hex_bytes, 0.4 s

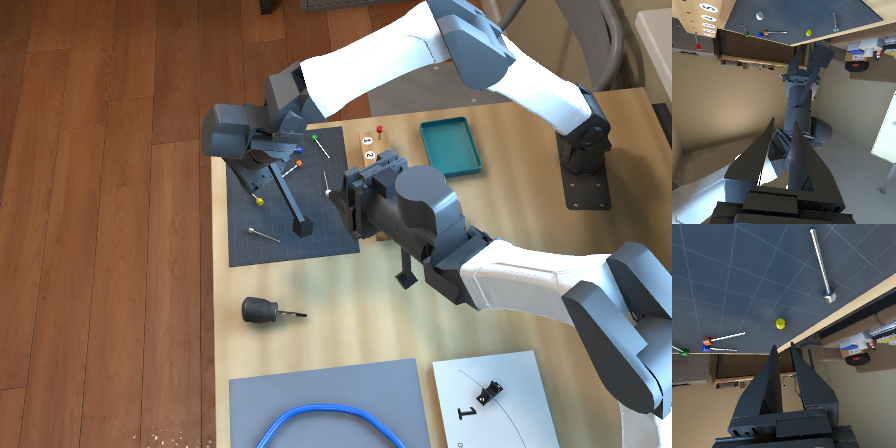R -186 1009 807, -46 77 45, -70 0 -72, 18. L -38 891 689, -61 16 78, -80 -13 -59, 25. Camera 1045, -4 81 58, 100 5 0

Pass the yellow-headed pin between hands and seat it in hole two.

7FC8148337EA7E781FC0F800800800800800800AAD
